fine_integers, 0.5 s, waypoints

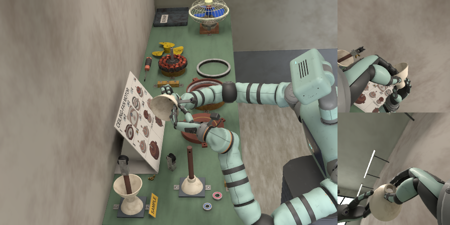R 628 -121 380, -3 97 24, 36 -22 91, 25, tips 13 21 104, 18 58 105, 4 58 105. L 611 -48 392, 18 -94 31, -97 -11 23, 1, tips 13 -32 105, 18 -45 106, 3 -45 106. Base. Camera 680 1096 1224, -3 -80 -60, -99 9 -8
62822,-12087,37957,-2988,-17414,-22153,2458,1348,2093,10400,1794,5838,10515,384,5783,10502,61093,-4808,39196,11540,-7416,12948,66,1285,-3164,10534,1768,-4488,10604,341,-4493,10563,0,0,0

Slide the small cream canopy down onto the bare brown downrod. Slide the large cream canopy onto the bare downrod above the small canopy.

62771,-12079,38043,-3027,-17422,-22165,1044,1497,3962,9799,1686,4470,10125,336,5164,10259,61006,-4864,39251,11528,-7405,12991,0,1703,-6609,8580,1566,-2236,9376,438,-3544,9984,3,15,5
